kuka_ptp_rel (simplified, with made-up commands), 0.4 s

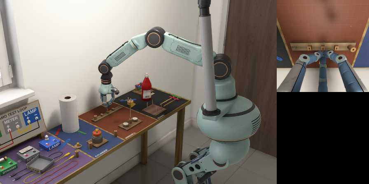R joints -25 55 66 -6 49 -31, 550 267 64, 1 0 -100, 52 85 1, 0, tips 0 -7 147, 7 5 148, -6 4 146. Torso joints 219. Camera -777 1593 1021, 57 -70 -42, -77 -63 0

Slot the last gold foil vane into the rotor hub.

PTP_REL {A1 -0.02, A2 -0.48, A3 0.21, A4 0.01, A5 0.26, A6 -0.01}
GRIP(0.3)
SET_index({index_x 1.0, index_y -1.0, index_z 0.5})
SET_middle({middle_x 0.1, middle_y 0.9, middle_z -0.4})
